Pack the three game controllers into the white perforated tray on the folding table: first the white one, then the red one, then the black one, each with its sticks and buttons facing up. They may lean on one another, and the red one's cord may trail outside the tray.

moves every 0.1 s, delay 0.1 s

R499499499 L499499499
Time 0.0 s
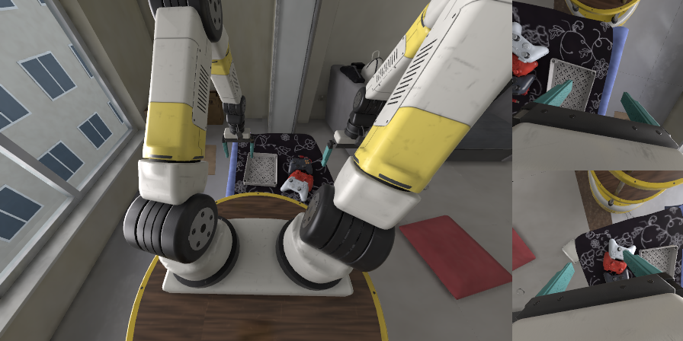C548 R586628373500600500400500502110e572490320 L481648407500600500400500502110e471508356

R498502500501499499500 L496499499
R496505501502497499497 L491500499
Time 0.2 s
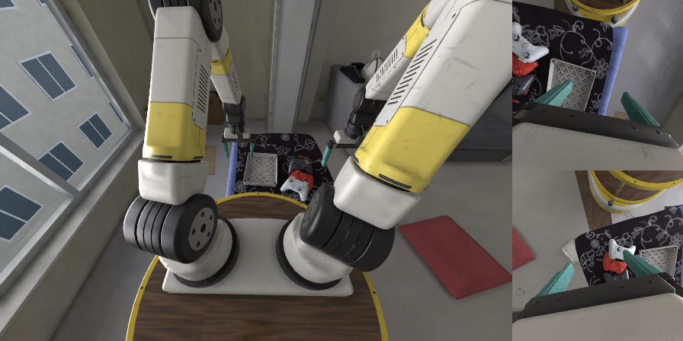C548 R586628373500600500400500502110e572490320 L480648407500600500400500502110e471508356

R492513502503493497500 L481500499
R488521505504488495493 L471499500
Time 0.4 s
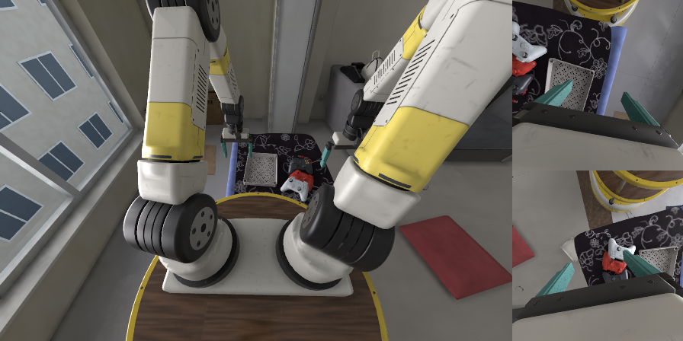C548 R585630374501600502400501499107e572490321 L478648407500600500400500502110e469508356

R484526507506485493500 L465499500
R482528507507484493500 L463499500
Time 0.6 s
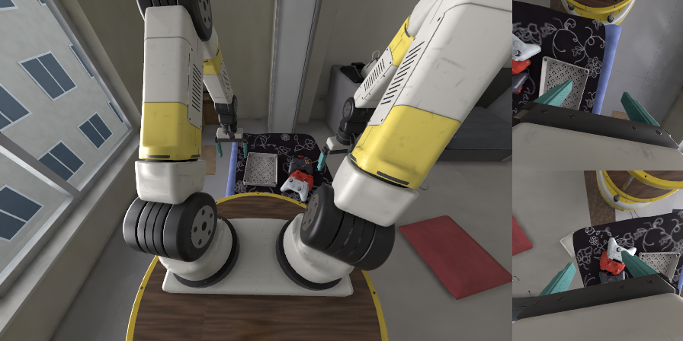C548 R582636375505600505401506489103e571492325 L470648407500600500400500502110e466508356

R481528507507483493496 L464500500
R482527506507485494500 L470500499
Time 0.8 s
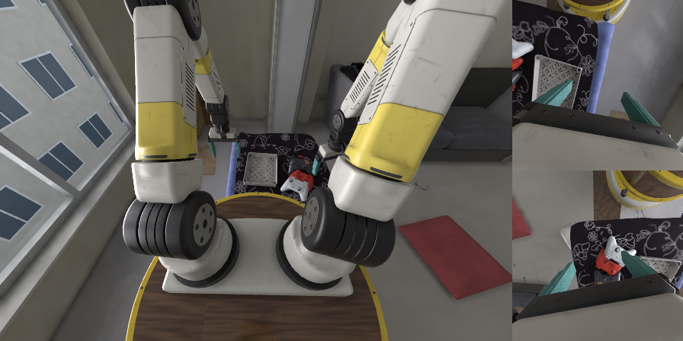C548 R578642377509599512404512477099e566493331 L462648407500600500400500502110e460507356

R483524505506486495500 L474499499
R485522506506487494497 L476499499
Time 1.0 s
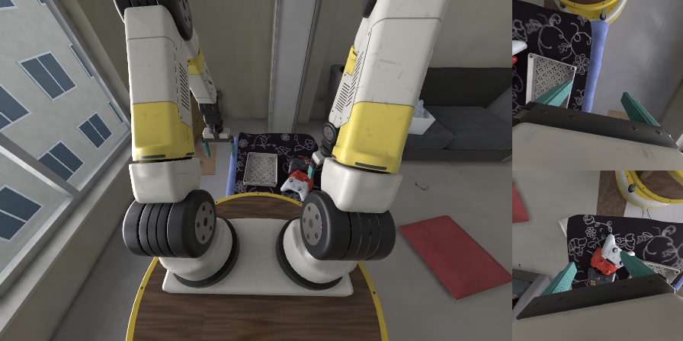C548 R574648378512598518407517466099e555497340 L456648407500600500400500502110e456508356

R483526507506485492500e424538540 L479499500
R479533509506482488496e413555540 L482499500
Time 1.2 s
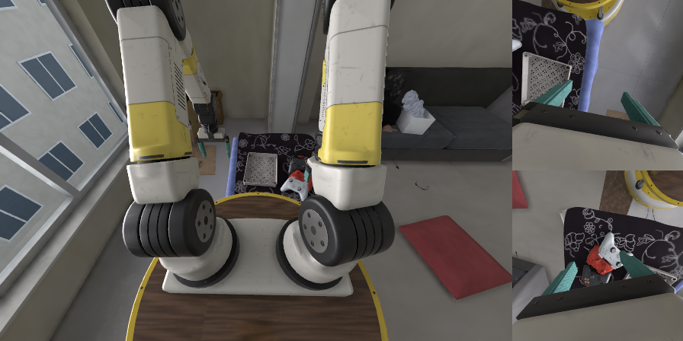C548 R570654380514596523412523457096e541502349 L451648407500600500400500502110e453508356

R478537510507480486500e405570532 L486499499
R478538510507480485500 L491500499
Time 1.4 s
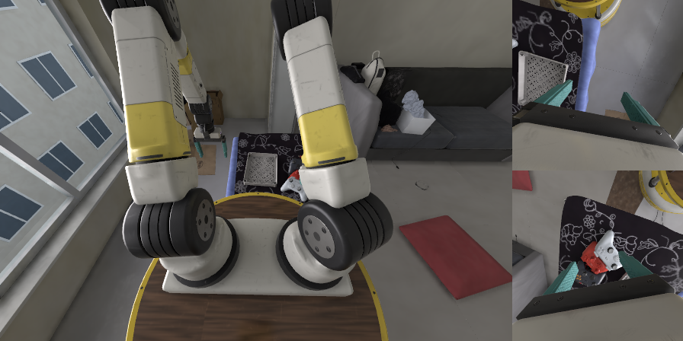C548 R566662382519594530422533446092e523513358 L447648407500600500400500502110e451508355

R479536509506481485500 L496499499
R481532508505483487496
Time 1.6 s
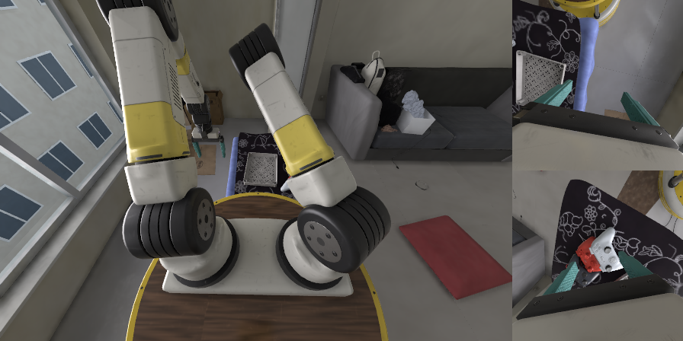C548 R561670384524590537436544437092e502530362 L446648407500600500400500502110e449508355

R485525505505487491500
R489518503503491494500
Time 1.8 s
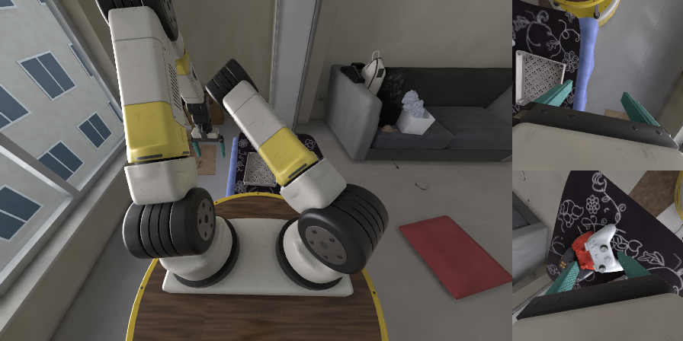C548 R557677386527586544448551431088e487546360 L446648407500600500400500502110e450508355

R494511501502495496500
R497506501501497498500
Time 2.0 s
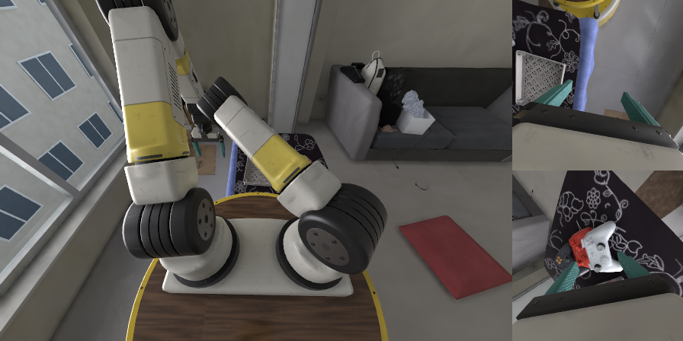C548 R555680387528584547454555430088e479555358 L446648407500600500400500502110e450508355

R498503500501498499500
hold
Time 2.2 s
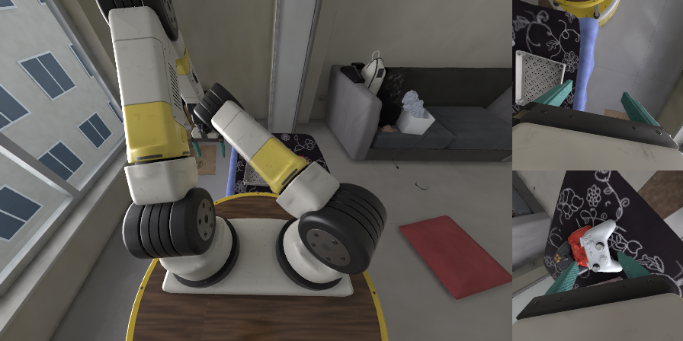C548 R554681388528583548456556429088e477558356 L446648407500600500400500502110e450508355

hold
hold
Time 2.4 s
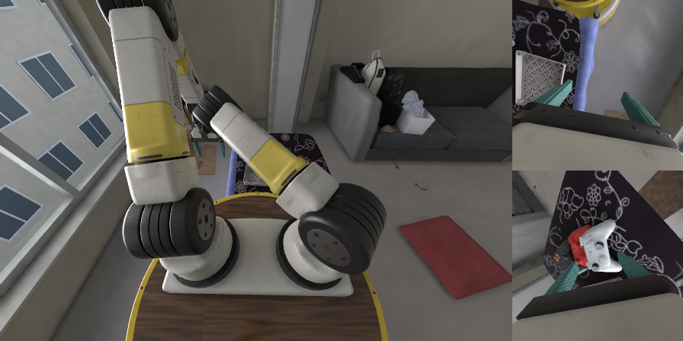C548 R554681387528583548457556429088e476559356 L446648407500600500400500502110e450508355

hold
hold
R501499499 L501499499
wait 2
R501501499 L501499499
R503504501
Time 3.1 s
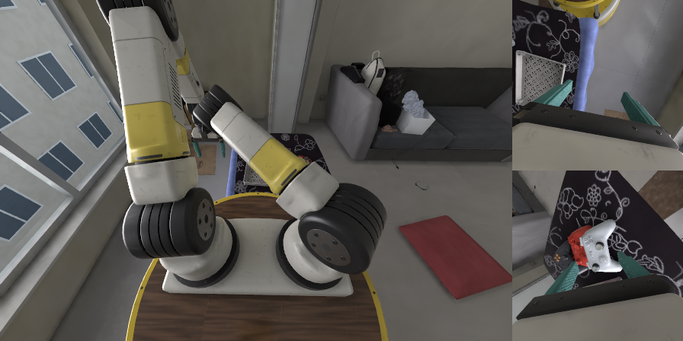C548 R554681387528583548457556429088e476559356 L446648407500600500400500502110e450508355

R505509505500500499500
R508515509
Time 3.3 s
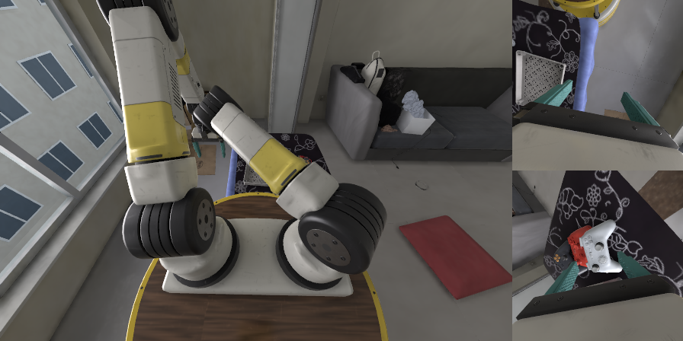C548 R555682388528583548457556429088e477560357 L446648407500600500400500502110e450508355

R510521511500501499500
R509521511
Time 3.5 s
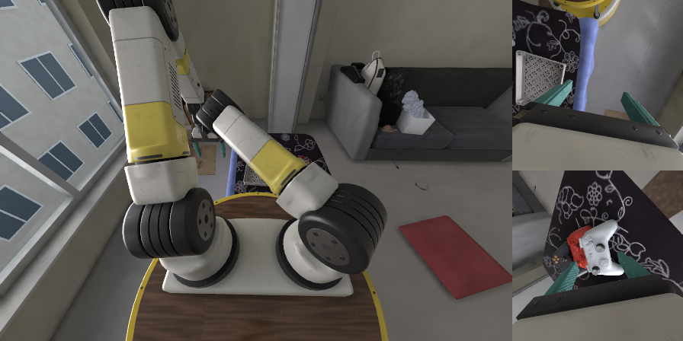C548 R556685390529583548457556429088e478564358 L446648407500600500400500502110e450508355

R508519510
R507516509
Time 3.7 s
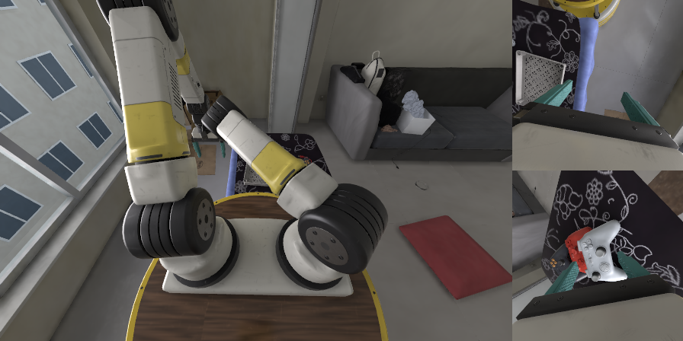C548 R558690392530582548457557430088e479568360 L446648407500600500400500502110e450508355

R505513507
R503509504
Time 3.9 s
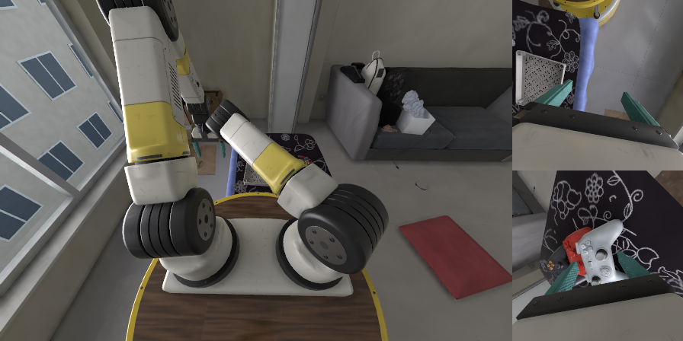C548 R560694395530582548457557430088e481572362 L446648407500600500400500502110e450508355

R502504502
R501501500
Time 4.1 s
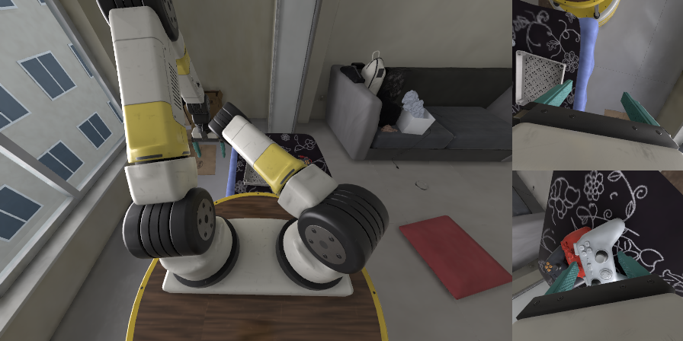C548 R560697396530582548457557430088e482574363 L446648407500600500400500502110e450508355

hold
R500500499500500500460
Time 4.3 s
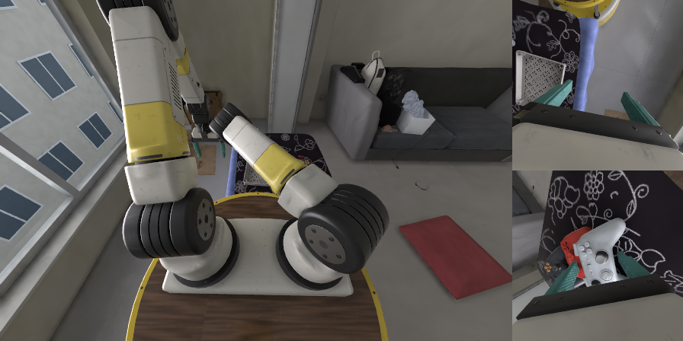C548 R561697396530582548457557430088e482574363 L446648407500600500400500502110e450508355

R501500500500500500460
R501500500500500500460
hold
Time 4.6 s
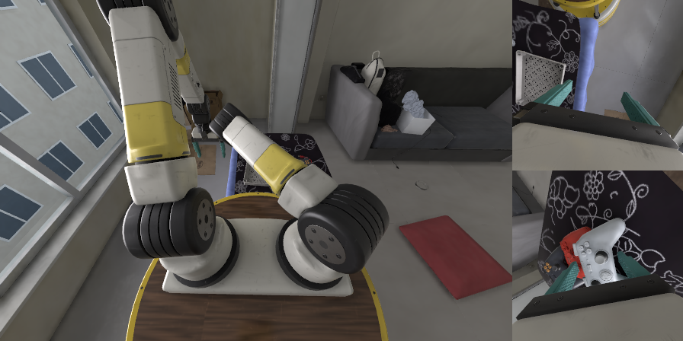C548 R561697396530582548457557430088e482574363 L446648407500600500400500502110e450508355

hold
R500499499500499500460
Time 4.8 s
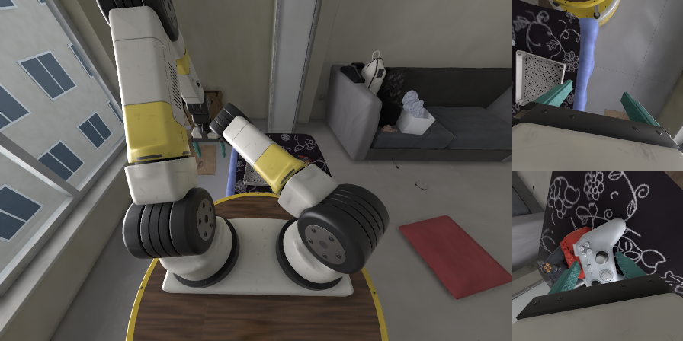C548 R561697396530582548457557430070e482574363 L446648407500600500400500502110e450508355

R500499499500500500490
R501499500500500500490
